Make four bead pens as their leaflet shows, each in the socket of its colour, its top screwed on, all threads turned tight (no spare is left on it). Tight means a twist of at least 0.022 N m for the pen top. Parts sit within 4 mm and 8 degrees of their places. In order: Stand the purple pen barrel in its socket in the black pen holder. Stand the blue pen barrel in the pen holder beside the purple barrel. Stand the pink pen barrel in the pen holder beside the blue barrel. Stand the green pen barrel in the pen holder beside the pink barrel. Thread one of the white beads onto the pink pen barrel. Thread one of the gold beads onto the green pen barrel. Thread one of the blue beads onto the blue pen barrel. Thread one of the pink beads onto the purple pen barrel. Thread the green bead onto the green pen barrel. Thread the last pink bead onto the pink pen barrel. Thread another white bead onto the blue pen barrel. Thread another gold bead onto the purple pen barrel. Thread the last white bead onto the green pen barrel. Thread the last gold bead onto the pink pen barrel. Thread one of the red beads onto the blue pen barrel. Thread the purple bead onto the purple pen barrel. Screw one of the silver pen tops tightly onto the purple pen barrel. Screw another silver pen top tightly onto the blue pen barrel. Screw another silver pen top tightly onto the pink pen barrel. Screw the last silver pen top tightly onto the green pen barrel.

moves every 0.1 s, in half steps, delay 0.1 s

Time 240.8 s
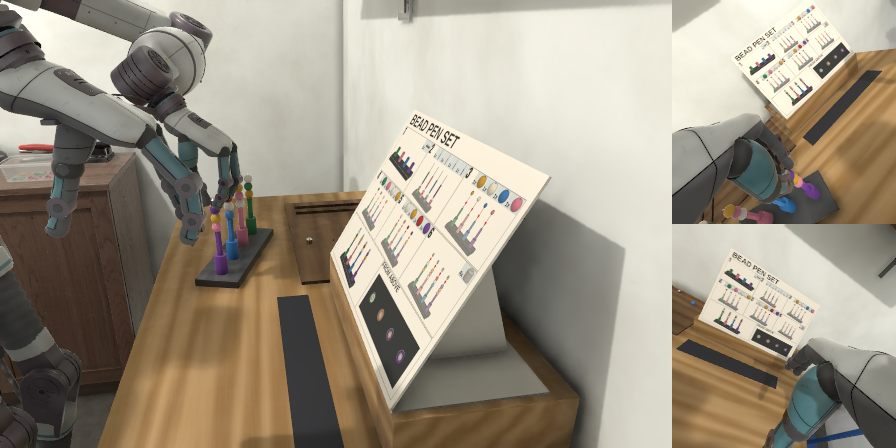C522 R446549373501600500600499499119t521486652i530630654m506630655e341475289 L441578477499600502405499531004t522454653i533428655m509433654e401504600

L502498502496590501500t501490497m500503498
L504498501496580501500
L504498501495574503500i498507498e515426507
L504498503497566504500
L506496503498556502500
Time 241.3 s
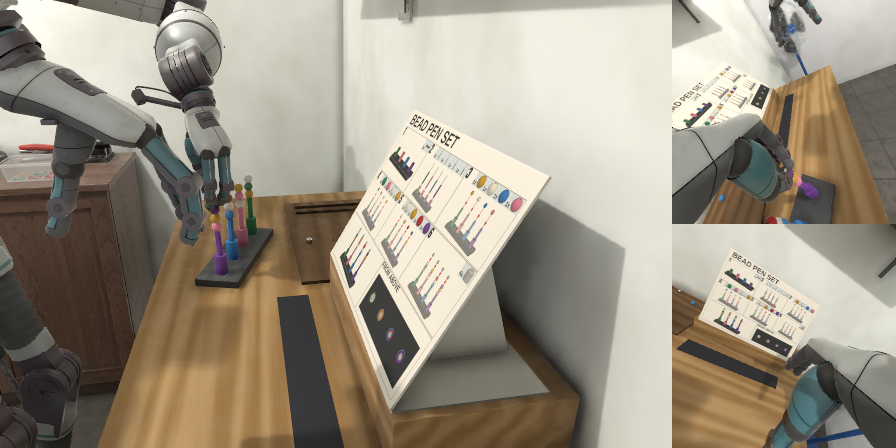C522 R446549373501600500600499499119t521486652i530630654m506630655e341475289 L441578477500600501452499588001t521452652i534429655m509433653e402486605

L502498500498552502500e536438480
L502498500500552502500
L504498501500552502500
L504500499500552502500e531480471
L504500499500552502500
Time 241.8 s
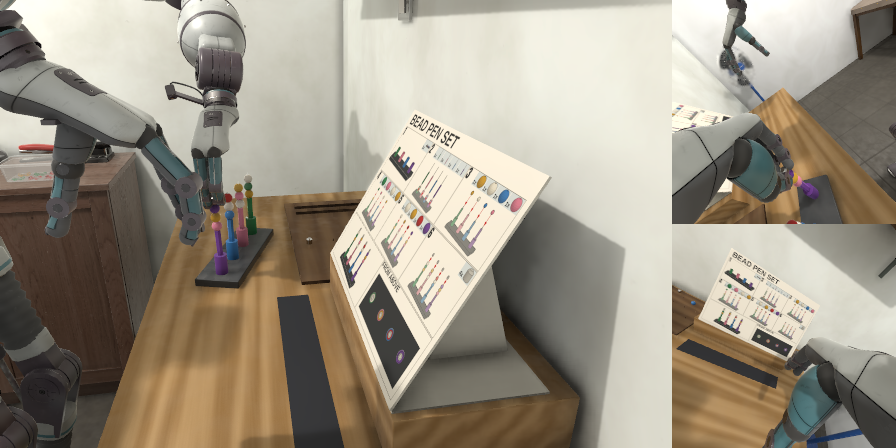C522 R446549373501600500600499499119t521486652i530630654m506630655e341475289 L442578477501600500498500600000t521452652i533429655m509434652e410475599

L502498498502558502500
L500502498502570502500i499508497m500501500e533526461
L503500496500582502500
L503498496502592502500e554518432
L501502496502598502500
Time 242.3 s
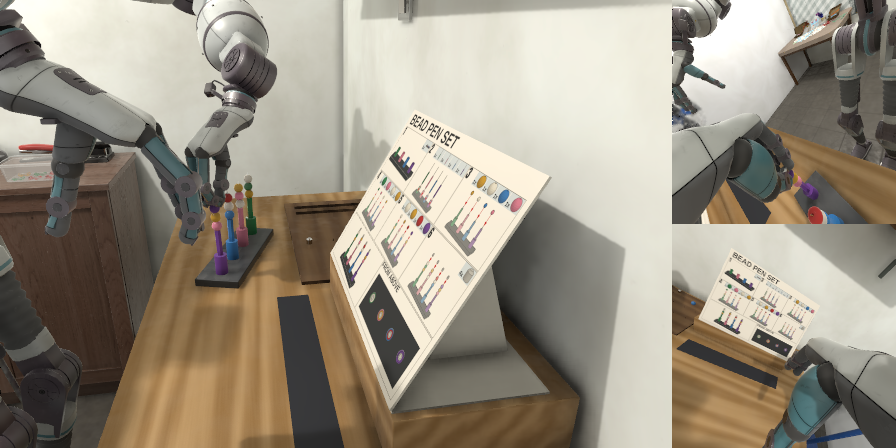C522 R446549373501600500600499499119t521486652i530630654m506630655e341475289 L443578477500600499556500583000t521452652i534429654m509434653e419481589

L503500494502602500500e568504408
L501500494504604501500
L501500496504606501500e561490399
L501498496504606501500
L499498496504604501500e546480406
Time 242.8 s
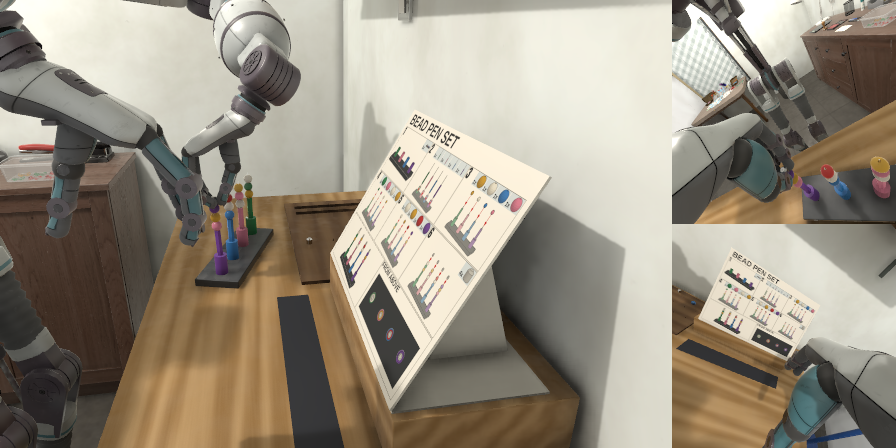C522 R446549373501600500600499499119t521486652i530630654m506630655e341475289 L443578477500600498600500504000t521452652i534429654m509434653e433481566

L497502495504604499500
L498500498504596499500e532476426
L498500498504584499500
L498498500504554499500
L500500500502524498500m500499501
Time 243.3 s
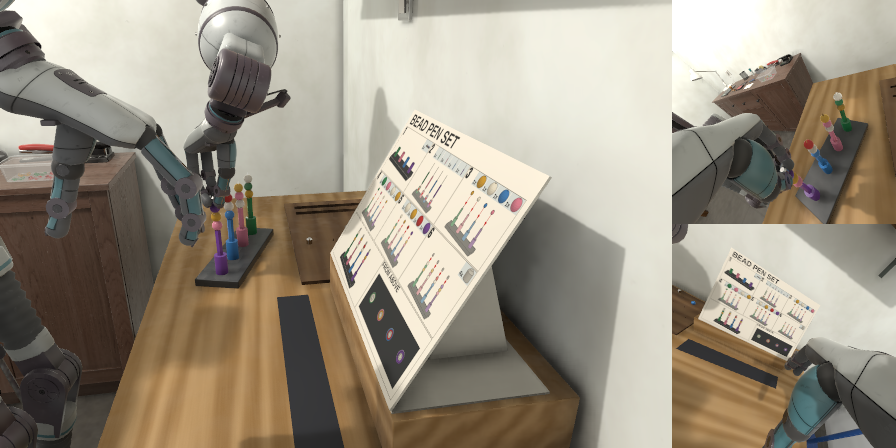C522 R446549372501600500600499499119t521486652i530630654m506630655e341475289 L442578476499600499570500429000t522452652i534430654m509435652e440476551

hold
hold
Lt500495499i499506498m500497501
Lt500496499i499505498m500498501
Lt500498499i499502499m500499500
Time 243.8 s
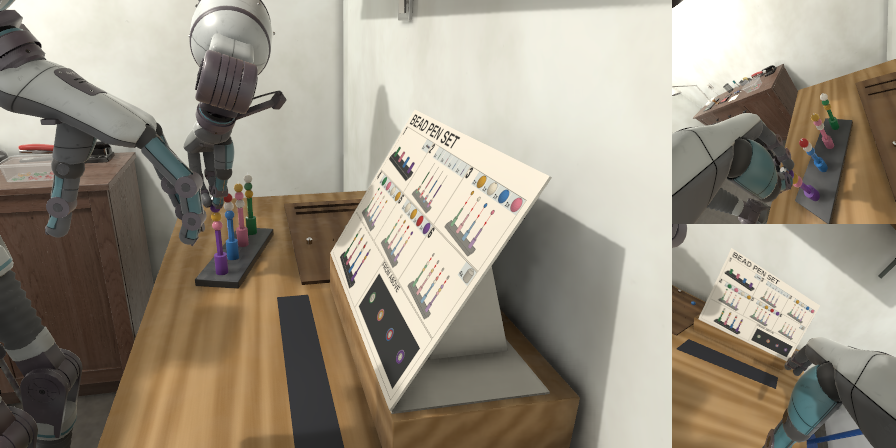C522 R446549373501600500600499499119t521486652i530630654m506630655e341475289 L443578476499600500567500426000t521452652i534430654m508434653e440476550

L500500500500498500500t500500499i499500500m500501500
L500500500500496500500i500499500m500499500
L500500502500496500500t500501500
L500500500500496500500i500499500m500498500
L500500500500494500500t500503500i500498499m500497500
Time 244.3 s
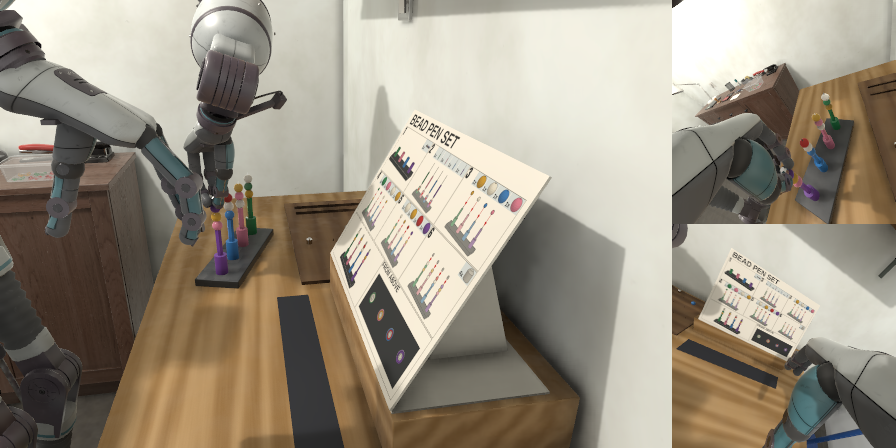C522 R446549373501600500600499499119t521486652i530630654m506630655e341475289 L443578476499600500569500427003t521454652i534427655m508434652e440476551

L500500500500472500500t500506501i500494500m500490501e496502512
L500500502500442500500t500507501i499493500m501486502
L502500502500416500500t500506501i499496501m501491502e479518553
L501500504500400500500i500499500
L501500504498392500500i500501500e460518585
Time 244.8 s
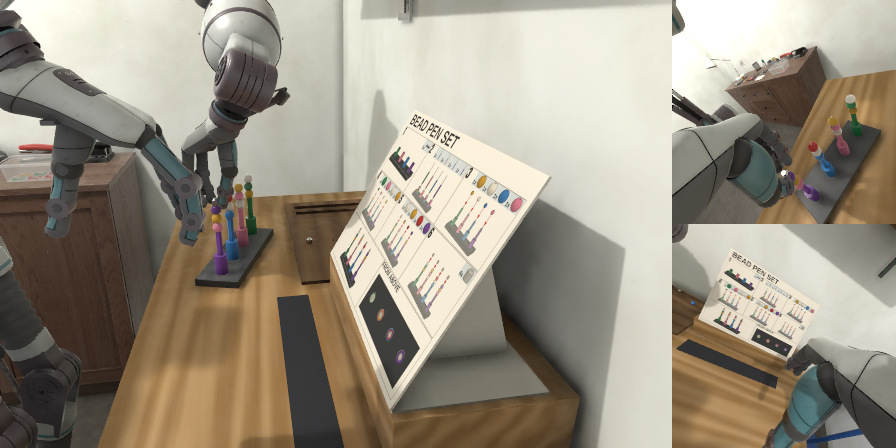C522 R446549372501600500600499499119t521486652i530630654m506630655e341475289 L443578476500600501594500466020t521461653i533420655m509421654e436480560

L501500506498392502500m500501500
L501500504496392501500t500501500e446508596
L497502504496392499500
L499498504496390499500e433496598
L497498504496392499500
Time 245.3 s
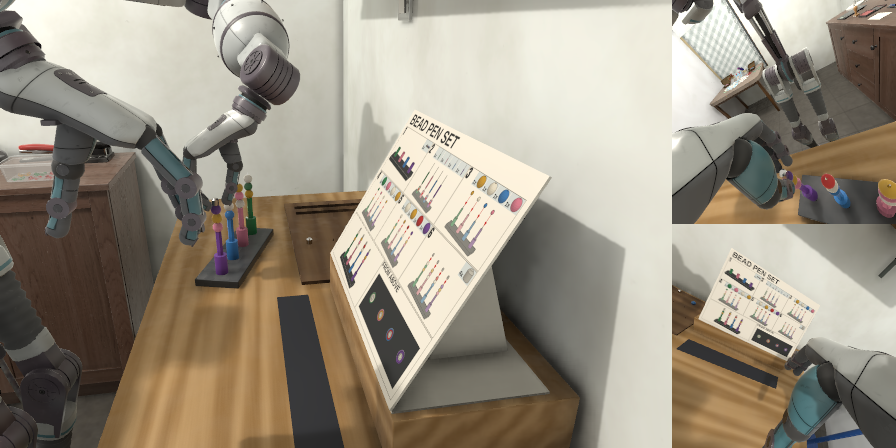C522 R446549373501600500600499499119t521486652i530630654m506630655e341475289 L443578477500600502581499558021t521463653i534421655m509421655e423481584

L499498504496404499500e439484577
L496500501496418499500
L498500500496426497500
L498500500498434498500e472468532
L498498500498442500500
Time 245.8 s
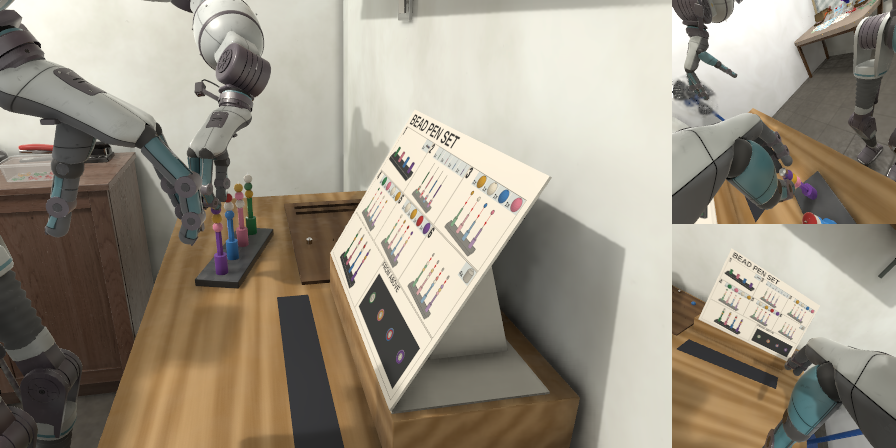C522 R446549373501600500600499499119t521486652i530630654m506630655e341475289 L442578477499600501515499599021t521463653i534421655m509422655e412475597

L496498499496448499500e478490523
L494502499496450499500e466532533
L496500501498448498500e453566537
L498500502500442498500
L500498500500440498500
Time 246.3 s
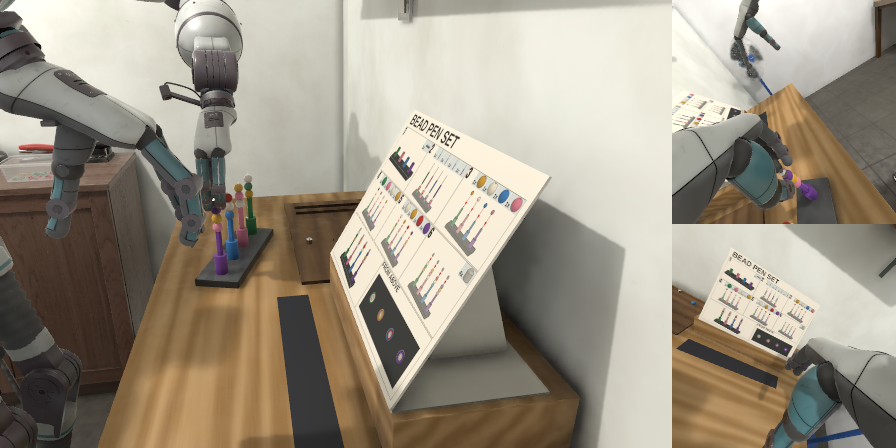C522 R446549373501600500600499499119t521486652i530630654m506630655e341475289 L442578477498600501468499595021t521463653i534421655m509422655e403483604

L498500498500438498500
L498500498501430496500
L498500498501422496500
L498500498501418496500e502572474
L498500498501418496500
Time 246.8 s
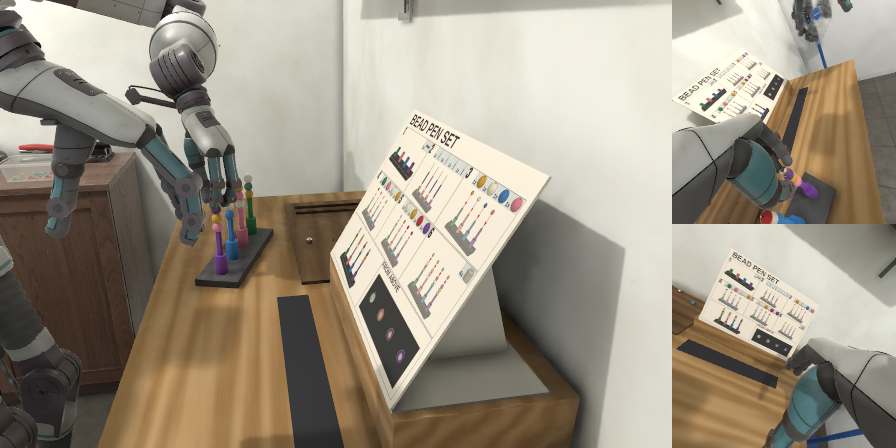C522 R446549373501600500600499499119t521486652i530630654m506630655e341475289 L441578477498600500418498557021t521463653i534421655m509422655e399500603

L499500496501432496500
L499500496500464498500
L500500498502490498500e512506488
hold
hold
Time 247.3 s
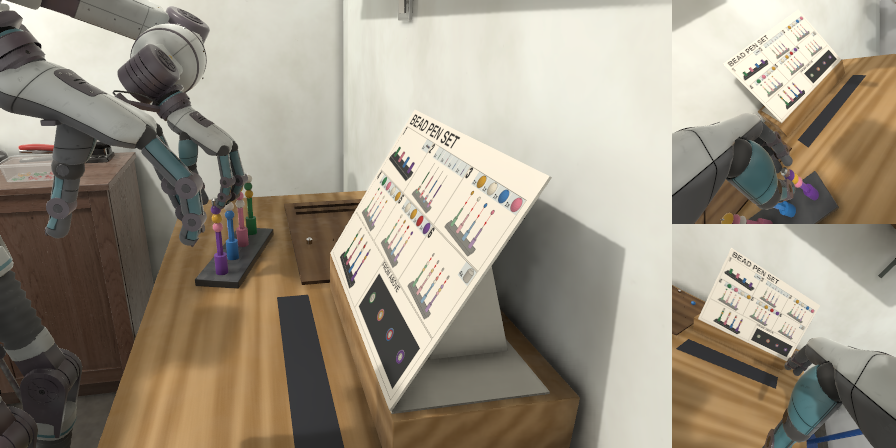C522 R446549373501600500600499499119t521486652i530630654m506630655e341475289 L441578477499600500403499523021t521463653i534421655m509422655e402507598

L500498500
hold
Lt500498500i500502500m500502500
Lt500495500i500505500m500505500
L500500500500502500500i500505500m500505500
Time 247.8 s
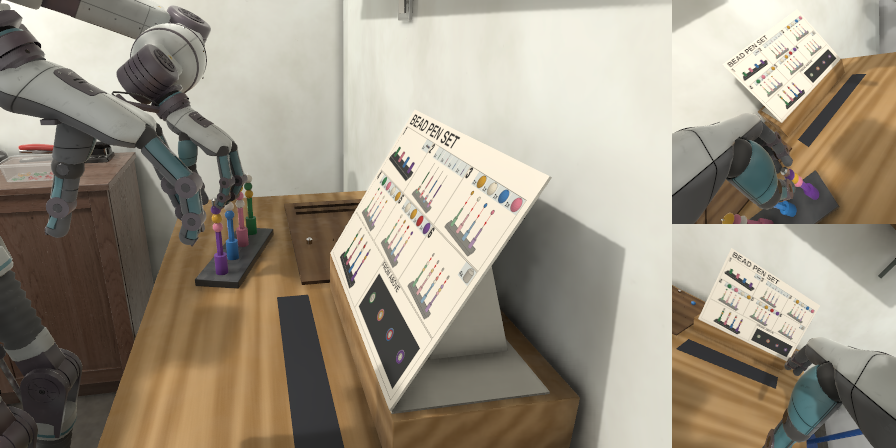C522 R446549373501600500600499499119t521486652i530630654m506630655e341475289 L441578477499600500403499523017t521461653i534423655m509424655e402507598

Lt500495500i500505500m500505500
L500500500500504500500t500496500i500505500m500505500
Lt500496500i500506500m500505500
L500500500500506500500t500495500i500506500m500506500
L500502502500532500500t500499499i500501499m500501499
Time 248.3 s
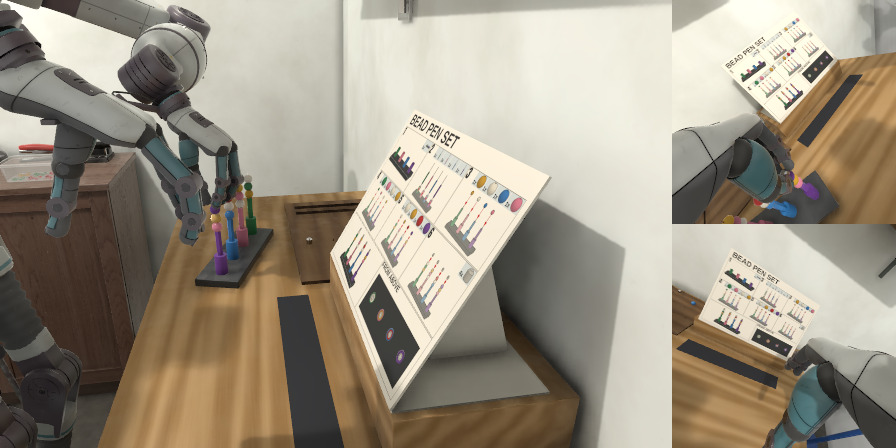C522 R446549373501600500600499499119t521486652i530630654m506630655e341475289 L441578476500600500404499526004t521456654i534431655m509431655e402507598

L500502502500562500500t501495498i499502498m499502498e480450537
L501502504500576500500t501490497i499504498m499503498
L501500504498580502500t501488496i499506498m500505498
L502500502497578504500m500505498e505428517
L504498501498568502500i498506498
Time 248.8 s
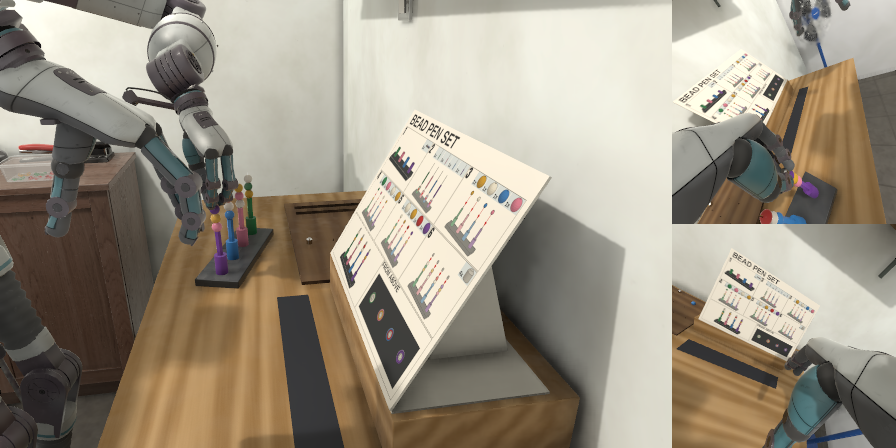C522 R446549373501600500600499499119t521486652i530630654m506630655e341475289 L441578477500600501438499578001t523453652i534431654m509433654e399492605

L504498501498560502500t499491497
L502500500498556502500t499491497
L502498500500556502500e541432474
L502498500500554502500e544436469
L506498501500552502500
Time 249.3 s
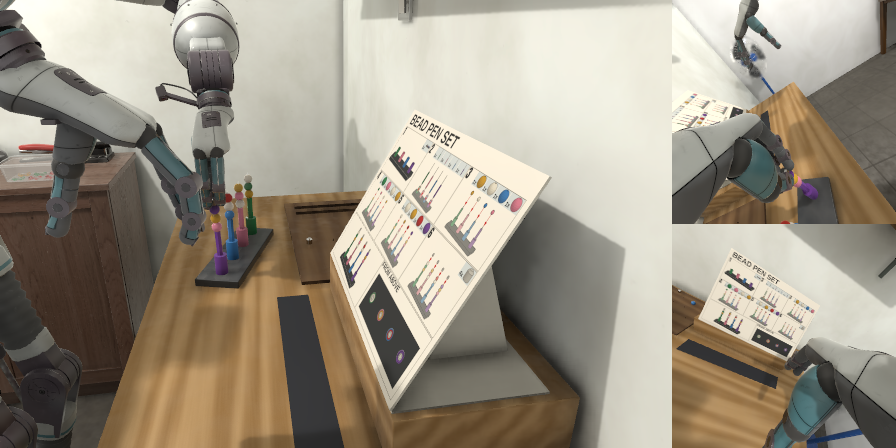C522 R446549373501600500600499499119t521486652i530630654m506630655e341475289 L442578477501600500485500599000t523453652i534430655m509434653e408476601

L504500499500550502500e517516483
L502500498502554502500e506556489
L500500500502568502500e505586481
L502500500500580502500e518580464
L502500498500590502500
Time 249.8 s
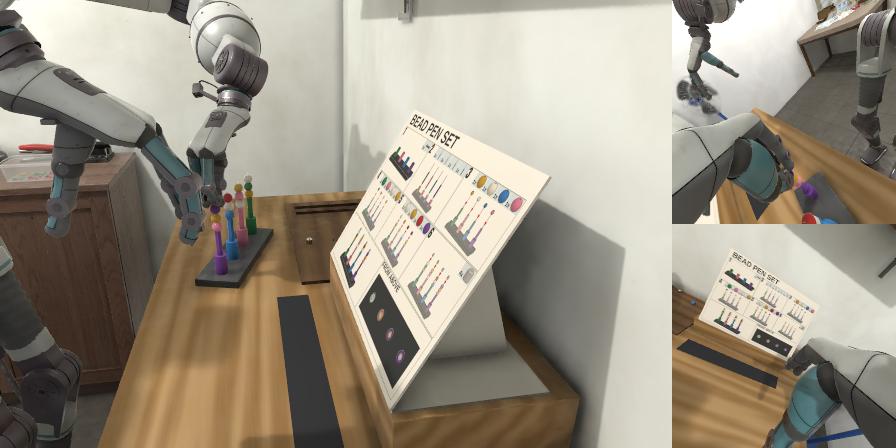C522 R446549373501600500600499499119t521486652i530630654m506630655e341475289 L442578477500600500540500592000t523453652i534430655m509434653e411489596

L503500496502600502500
L501500494504606501500e572506408
L501500494504608501500
L501498496504602501500m500501500e566490406
L498500498504592501500
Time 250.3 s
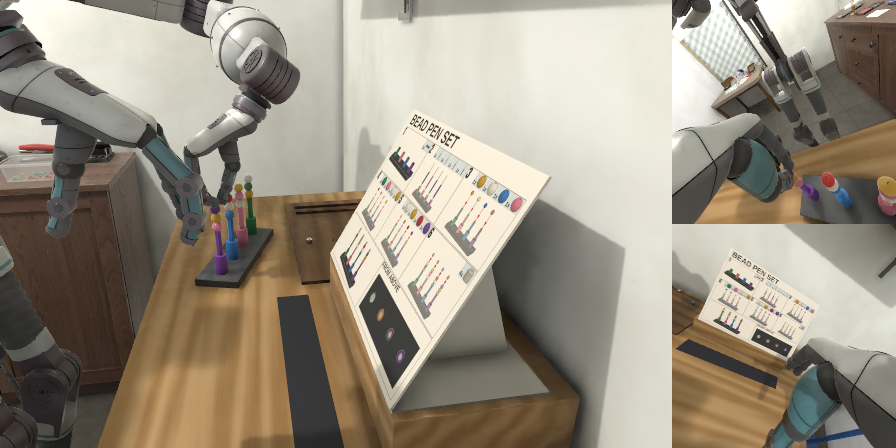C522 R446549372500600500600500499119t521486652i530630654m506630655e341475289 L443578477500600498597501523000t524452652i534430655m508436652e426492575

L500498498504564501500
L500498500504530501500
hold
hold
L498500500502496498500
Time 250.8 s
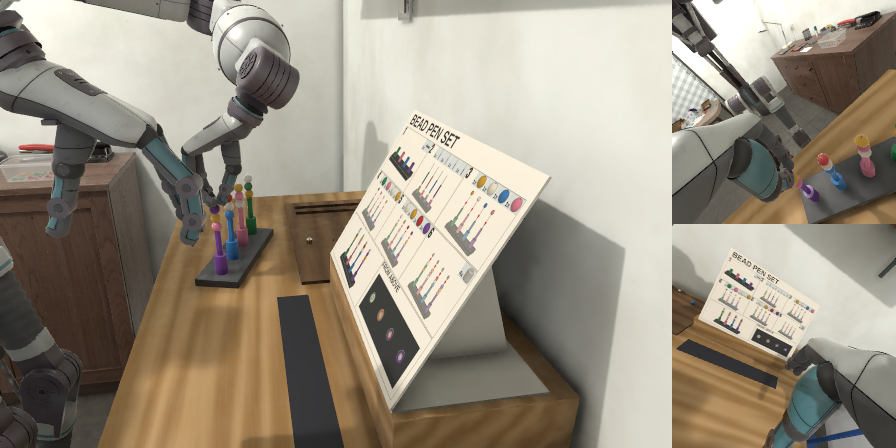C522 R446549373501600500600499499119t521486652i530630654m506630655e341475289 L443578476499600500600501495000t525451652i534430655m508437652e431491568

L500500500500480498500e493496515
L500500502500460500500
L499498504500450500500
L499498504500450500500
L500498502498468500500e481500527
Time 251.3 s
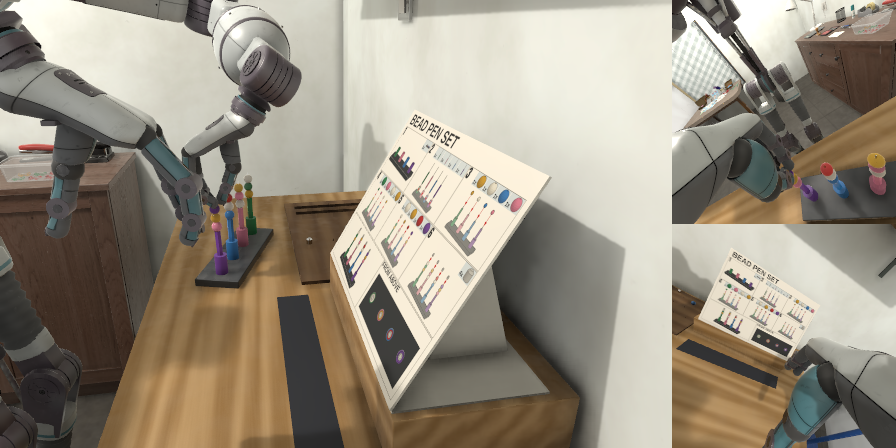C522 R446549373501600500600499499119t521486652i530630654m506630655e341475289 L443578477500600501596500527000t525451652i534430655m508436652e426492575

hold
hold
L498502498
L500502500500498500500
hold
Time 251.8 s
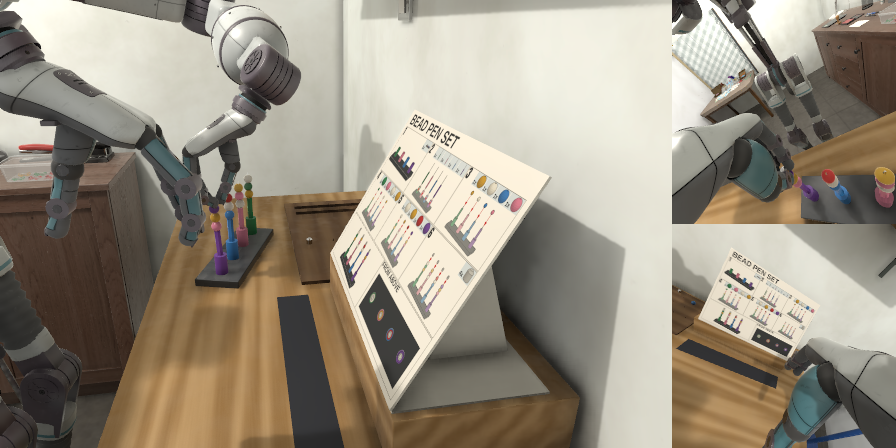C522 R446549372501600500600499499119t521486652i530630654m506630655e341475289 L443578476500600500595500532000t524451652i534430655m508436652e425492577

hold
hold
L500498498500502500500t498494498i499506498m500499500
Lt498502500i500500499m501493501
L500500500500500500500t497510501i500492500m501486502
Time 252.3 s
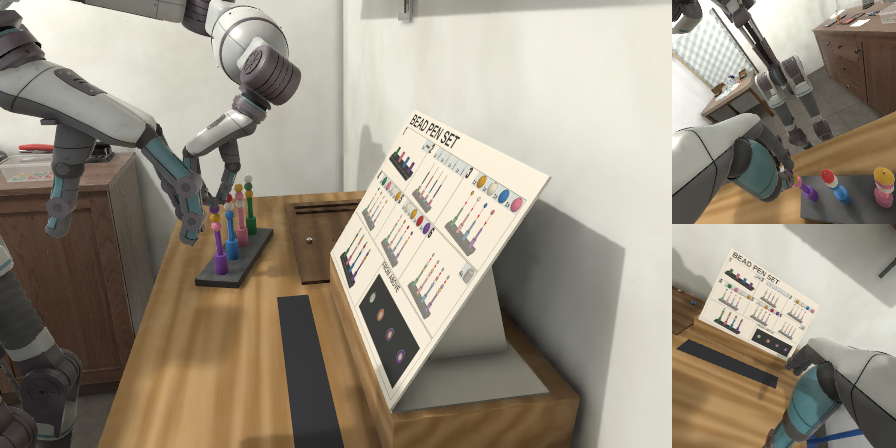C522 R446549373501600500600499499119t521486652i530630654m506630655e341475289 L443578476500600500595500532000t524451652i534429655m508435652e425492577

L500500502500496500500t497513501i500490500m501486502
L500500502500498500500m500487502
Li499496499m500491501
L500500498500502500500i499499499m500498500
Li500501500m500501500
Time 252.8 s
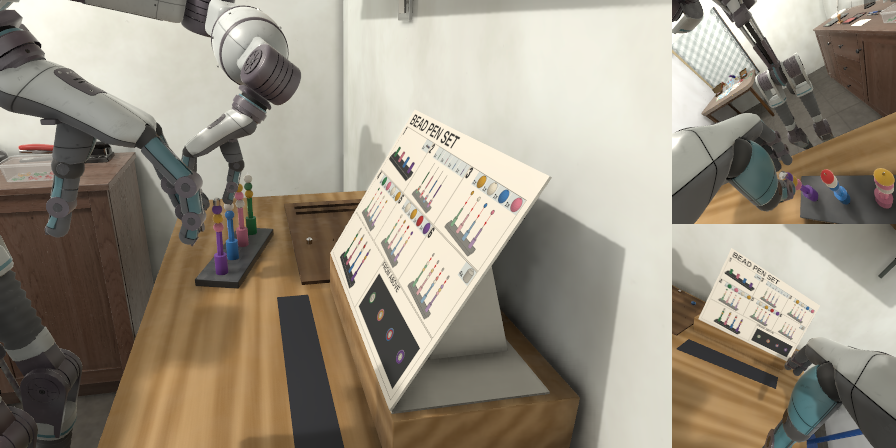C522 R446549373501600500600499499119t521486652i530630654m506630655e341475289 L443578477500600500595500533025t521464653i533419654m509418654e425492577

Lm500502500
hold
hold
hold
L500468500
L502442502500494500500e497470516
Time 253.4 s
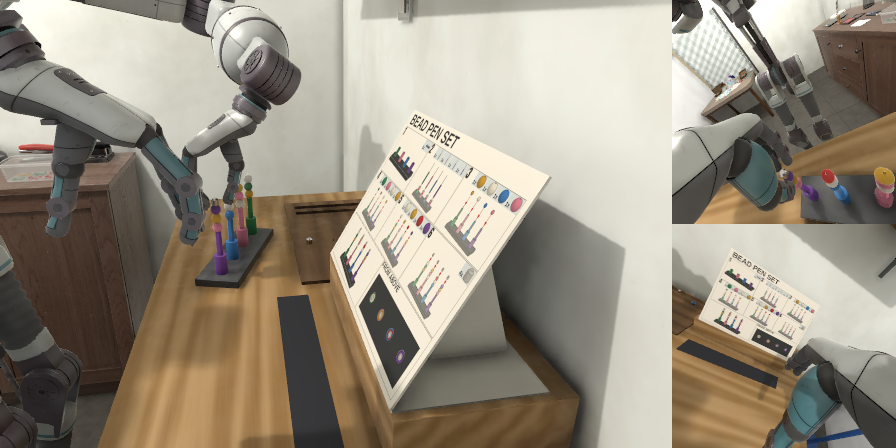C522 R446549373500600500600500499119t521486652i530630654m506630655e341475289 L443576477499600500595500532024t521464653i534420655m509420654e425491577

L512446512500472500500e482470536
L520478524500448502500e465486553
L527504531500436502500e455500562
L531520532500434500500e451506561
L532528530498432500500e450508559
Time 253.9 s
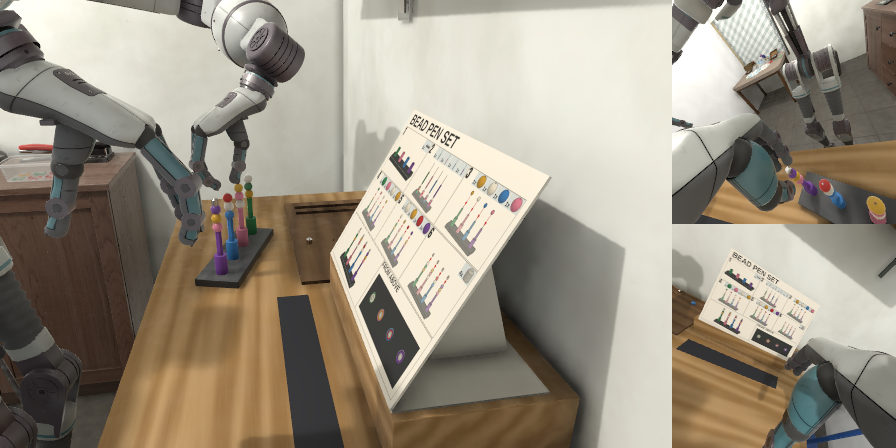C522 R446549373501600500600499499119t521486652i530630654m506630655e341475289 L448571482499600501573500569024t521464653i534420655m509420654e417488589

L530526527498432498500
L528526529498432498500
L528528529498432498500
L529528531498432498500e454496543
L529528531498434498500e459490538
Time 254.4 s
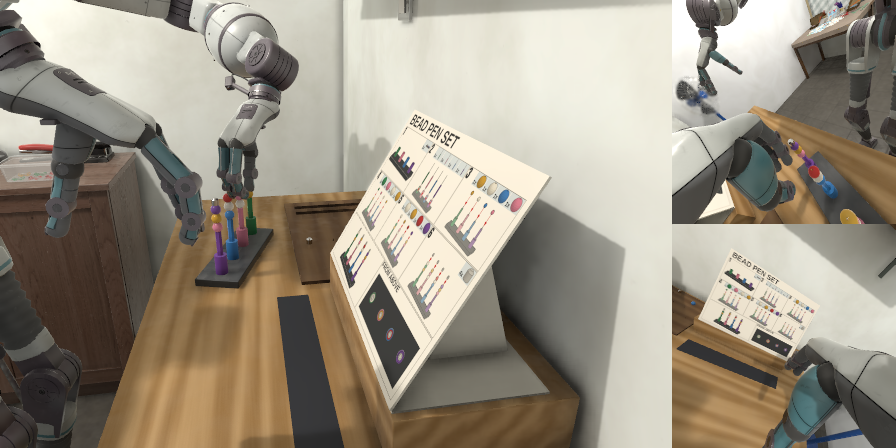C522 R446549373501600500600499499119t521486652i530630654m506630655e341475289 L456578489499600501520499598024t521464653i534420655m509420654e405488602

L530526529498434498500e462490534
L530528529498432498500e467492529
L528528529498432498500e469496525
L528528529498434498500e462524524
L528526529500434498500e452556520
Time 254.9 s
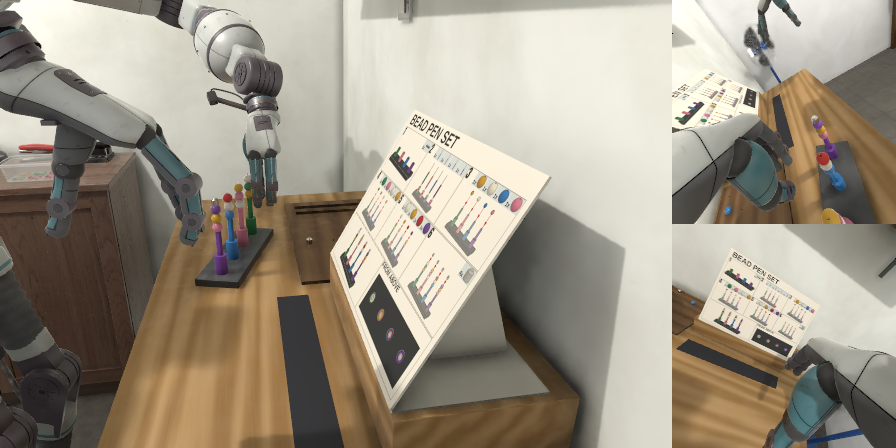C522 R446549373501600500600499499119t521486652i530630654m506630655e341475289 L464585497499600500460499592024t521464653i534420655m509420654e397488609

L527528531500432498500e455562515
L530528529501432496500
L530528529501432496500
L530528529501432496500
L532528530501432496500
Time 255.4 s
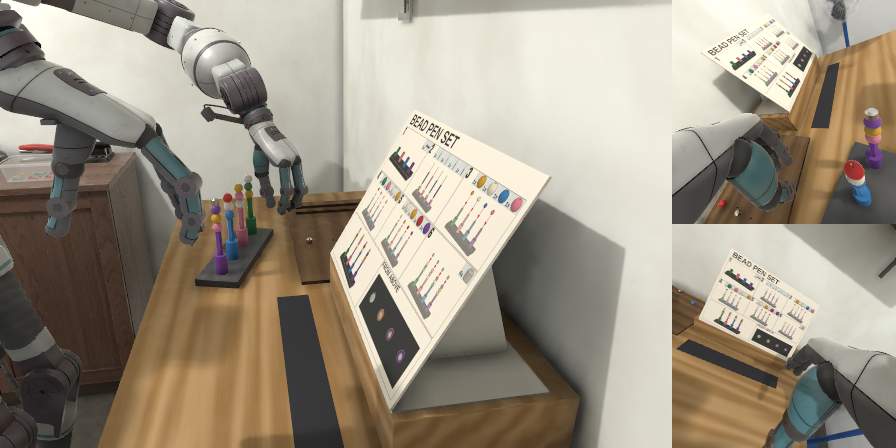C522 R446549373501600500600499499119t521486652i530630654m506630655e341475289 L471591504498600500415499553024t521464653i534420655m509420654e388502610

L530530529502432498500
L530530527502432498500e506546477
L530528527503432496500e513544472
L530528527503432496500e516544466
L528532527502434498500e521548461
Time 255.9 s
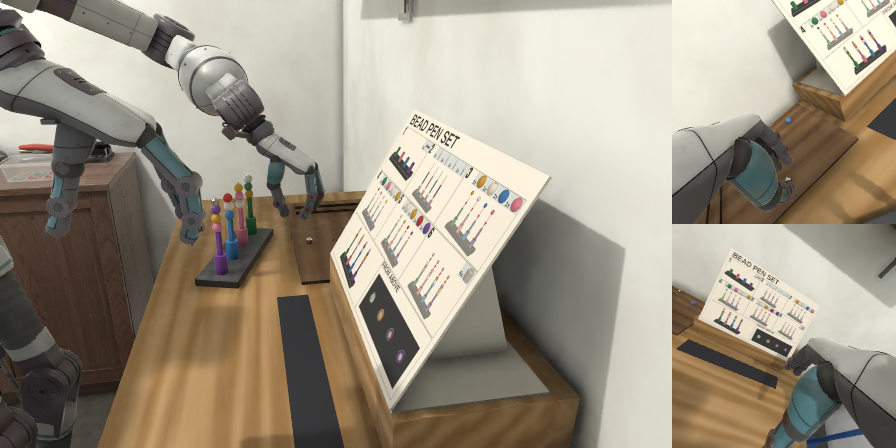C522 R446549373501600500600499499119t521486652i530630654m506630655e341475289 L479599512499600499400499494024t521464653i534420655m509420654e390514604

L530534527502436498500e523548457
L521548522504448499500e519546459
L514548514504466499500
L507534505502482498500
L502516502
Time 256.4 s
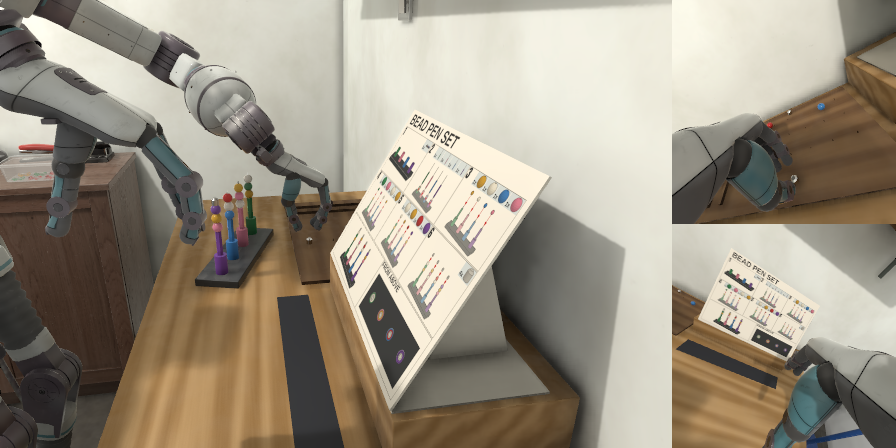C522 R446549373501600500600499499119t521486652i530630654m506630655e341475289 L484608516499600499410499457024t521464653i534420655m509420654e393523596

hold
hold
hold
hold
L500516498500500502500
L500530498
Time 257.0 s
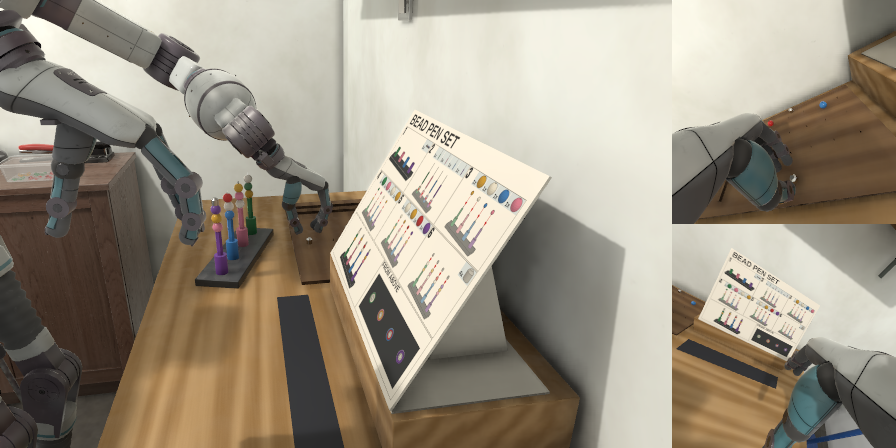C522 R446549373501600500600499499119t521486652i530630654m506630655e341475289 L484609516500600500410500456024t521464653i534420655m509420654e393524595

L500534498
L502526498
L500516498
L498506500
hold
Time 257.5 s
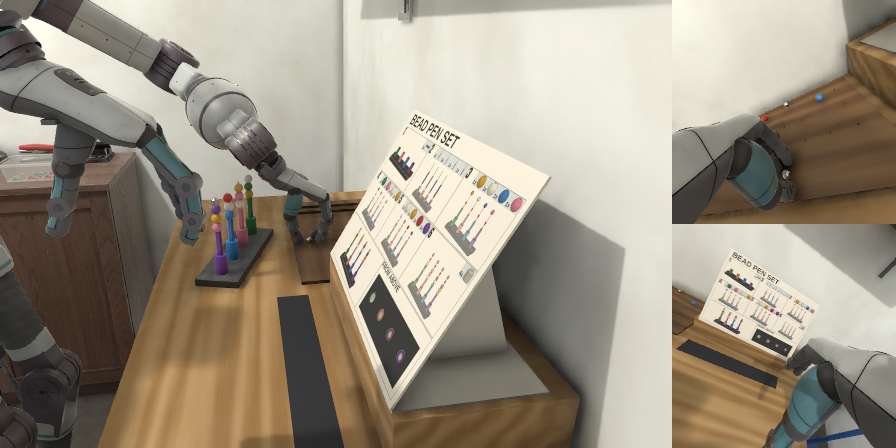C522 R446549373501600500600499499119t521486652i530630654m506630655e341475289 L484615516499600500410499456024t521464653i534420655m509420654e393527593

hold
Li500502500m500502500
Lt500496500i500505500m500505500
L500502500m500505500
Lt500496500i500506500m500505500
Lt500496500i500506500m500505500
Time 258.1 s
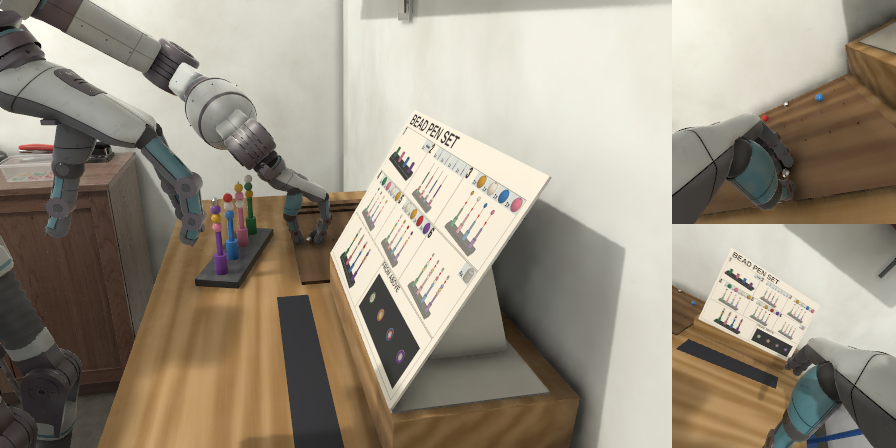C522 R446549373501600500600499499119t521486652i530630654m506630655e341475289 L484615516499600500410499456017t521461653i534424655m509424655e393527594

Li500506500m500505500
Lt500496500i499506500m500505500
Lt500496501i499507500m500505500
Lt500496500m500505500
Lt500499499i500503498m500501499
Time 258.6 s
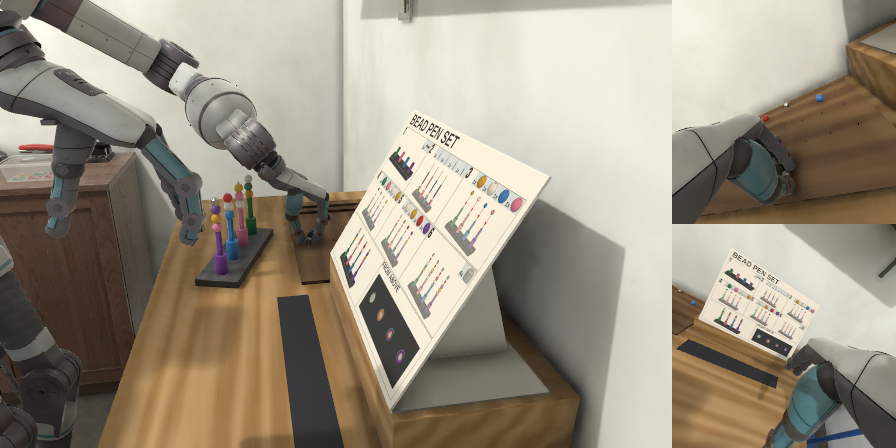C522 R446549373501600500600499499119t521486652i530630654m506630655e341475289 L484615516500600500410499456004t521457654i534432656m509432655e393527594

Lt500496498i499503498m500501498
Lt501492497i499504498m500502498
Lt501491497
Li499505499m500503499
Li499505498
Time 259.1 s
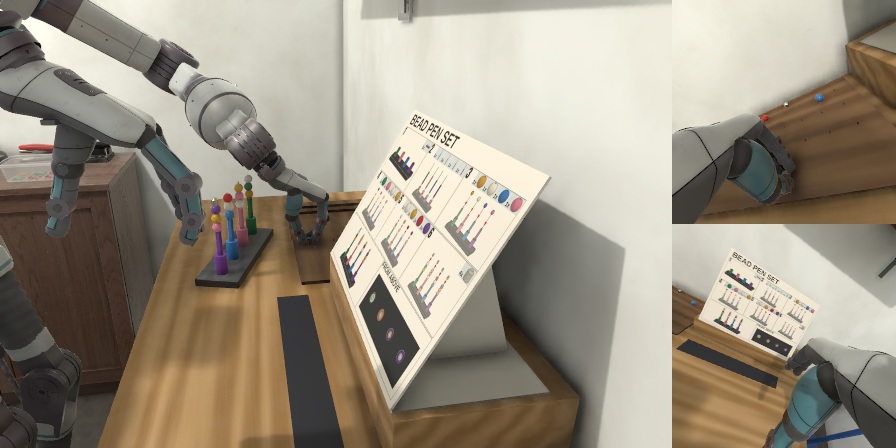C522 R446549373501600500600499499119t521486652i530630654m506630655e341475289 L484615516499600500410499456002t522455652i534433655m509432654e393527594

hold
hold
L498472498e507484507
L493440495
L478418486
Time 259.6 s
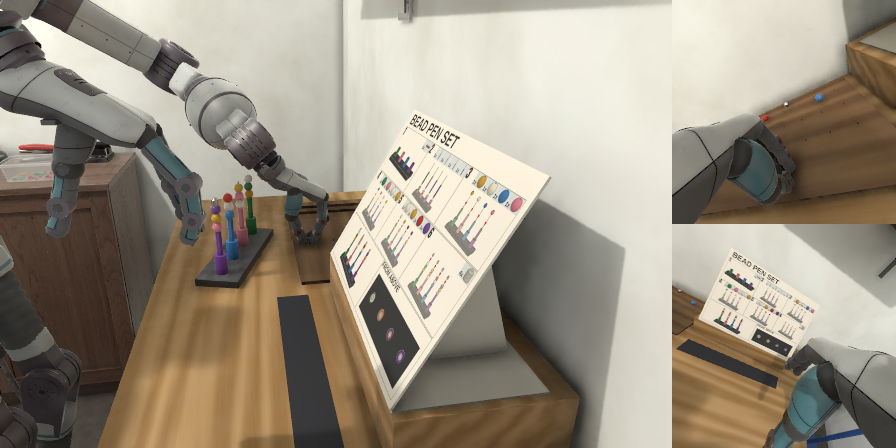C522 R446549373501600500600499499119t521486652i530630654m506630655e341475289 L484612516499600500410499456002t522455652i534433654m509432654e394524595

L454420474502498500500
L435424463502496502500e500484510
L428428456500496502500e505488505
L425430453500496502500e506492501
L422432455502496502500e509498493
